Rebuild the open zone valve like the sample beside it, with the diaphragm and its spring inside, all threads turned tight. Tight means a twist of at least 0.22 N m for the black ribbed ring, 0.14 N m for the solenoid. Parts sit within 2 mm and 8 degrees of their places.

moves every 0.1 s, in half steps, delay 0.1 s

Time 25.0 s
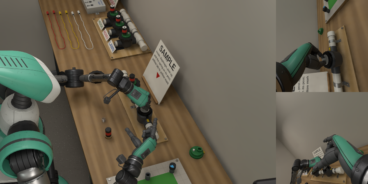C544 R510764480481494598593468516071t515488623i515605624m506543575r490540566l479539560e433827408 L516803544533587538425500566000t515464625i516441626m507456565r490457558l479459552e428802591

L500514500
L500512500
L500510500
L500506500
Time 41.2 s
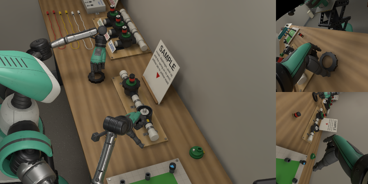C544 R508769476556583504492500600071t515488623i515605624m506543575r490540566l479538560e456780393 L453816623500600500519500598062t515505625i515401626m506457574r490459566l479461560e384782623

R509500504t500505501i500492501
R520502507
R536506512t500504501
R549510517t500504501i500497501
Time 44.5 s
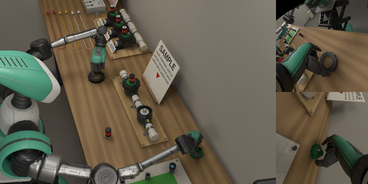C544 R574824497556583504493500600039t515510624i515584625m506543575r490540566l479538560e476790440 L453816623500600500519500598062t515505625i515401626m506457574r490459566l479461560e384782623

R500504500t500503500i500494500
Rt500503500i500495500
Rt500503500i500495500
Rt500499500i500499500
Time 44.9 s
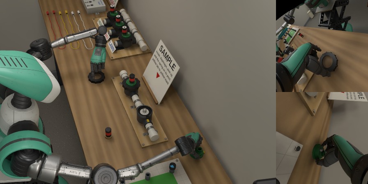C544 R574825497556583504493500600032t515513624i515577625m506543575r490540566l479538560e475790440 L453816623500600500519500598062t515505625i515401626m506457574r490459566l479461560e384782623

Rt500508499i500492499m500500498r500500499l500501499
Rt501517498i502485498m500500497r500500497l500500497
Rt501522496i502480496m500500497l501500497
R498494499i502480496m500500497r500500497l501500497
R498486500500502500500t501522496i502478495m500500497r500500497l501501497
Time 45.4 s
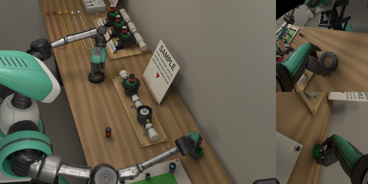C544 R574824497556583504493500600029t515516624i515576625m506543571r490540563l479539557e475790440 L453816623500600500519500598062t515505625i515401626m506457574r490459566l479461560e384782623

R497474503500506500500m500500497r500500497
R493460506502512500500m500500497r500500497l500500498
R484446512500520500500m500500497r500500497l500500498e500490475
R476438520500526500500
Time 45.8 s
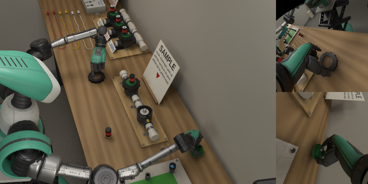C544 R573818498556583501499499600029t515516624i515576625m506543568r491540560l479539554e475789437 L453816623500600500519500598062t515505625i515401626m506457574r490459566l479461560e384782623

R464434531500534500500m500500497r499501498l500501498
R454442538500538500500
R445450546500540500500
R442458551500540500500m500501498r500501499l500501499
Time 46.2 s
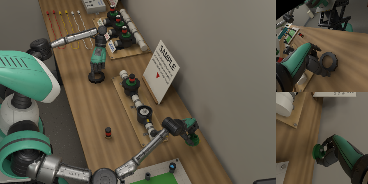C544 R565806504554583487524500597029t515516624i515576625m506543564r490540557l479540552e476787434 L453816623500600500519500598062t515505625i515401626m506457574r490459566l479461560e384782623

R437464556502540500500
R435472557502540500500
R434478557500542500500m500501500r500502499
R432482558500542500500
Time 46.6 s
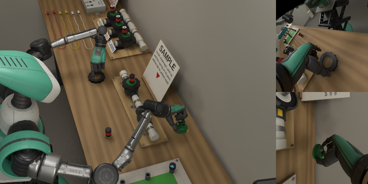C544 R551799516549583472551499586029t515516624i515576625m506544563r490541556l478541551e477786442 L453816623500600500519500598062t515505625i515401626m506457574r490459566l479461560e384782623

R432488560500540500500
R432492560500540500500
R434496559500540500500
R434500557500540500500e489482581
